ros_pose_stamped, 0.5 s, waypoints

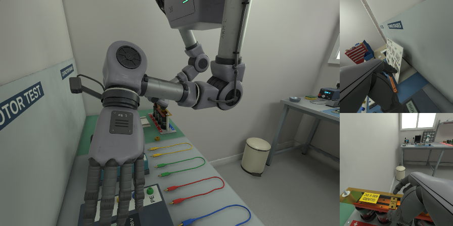R 21 -389 122, -3 -58 -81, -99 12 -5, 25, tips 14 19 125, 23 74 125, 5 45 63, -12 43 55, -28 40 51. L 356 349 275, 20 -1 -98, -9 -100 -1, 96, tips 15 12 123, 26 -105 124, 5 -106 125, -16 -106 122, -40 -102 103. Base. Camera 323 573 499, -33 -86 -39, -94 35 2
right_pose: {position: {x: 0.0214, y: -0.3893, z: 0.1221}, orientation: {x: 0.625, y: -0.718, z: 0.222, w: 0.212}}
right_gripper: {position: 0.0250}
right_thumb: {thumb_x: 0.0144, thumb_y: 0.0192, thumb_z: 0.1245}
right_index: {index_x: 0.0229, index_y: 0.0738, index_z: 0.1252}
right_middle: {middle_x: 0.0050, middle_y: 0.0446, middle_z: 0.0629}
right_ring: {ring_x: -0.0118, ring_y: 0.0431, ring_z: 0.0553}
right_little: {little_x: -0.0277, little_y: 0.0399, little_z: 0.0506}
left_pose: {position: {x: 0.3563, y: 0.3486, z: 0.2751}, orientation: {x: -0.994, y: 0.045, z: -0.100, w: 0.002}}
left_gripper: {position: 0.0960}
left_thumb: {thumb_x: 0.0150, thumb_y: 0.0120, thumb_z: 0.1231}
left_index: {index_x: 0.0259, index_y: -0.1054, index_z: 0.1244}
left_middle: {middle_x: 0.0050, middle_y: -0.1062, middle_z: 0.1253}
left_ring: {ring_x: -0.0161, ring_y: -0.1063, ring_z: 0.1217}
left_little: {little_x: -0.0397, little_y: -0.1020, little_z: 0.1032}
base: {forward: 0.0000, left: 0.0000, turn_left: 0.000}

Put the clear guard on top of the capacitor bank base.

right_pose: {position: {x: 0.0214, y: -0.3893, z: 0.1181}, orientation: {x: 0.625, y: -0.718, z: 0.222, w: 0.212}}
right_gripper: {position: 0.0286}
right_thumb: {thumb_x: 0.0157, thumb_y: 0.0167, thumb_z: 0.1245}
right_index: {index_x: 0.0231, index_y: 0.0771, index_z: 0.1253}
right_middle: {middle_x: 0.0050, middle_y: 0.0446, middle_z: 0.0628}
right_ring: {ring_x: -0.0116, ring_y: 0.0423, ring_z: 0.0560}
right_little: {little_x: -0.0273, little_y: 0.0391, little_z: 0.0513}
base: {forward: -0.0003, left: -0.0002, turn_left: 0.000}
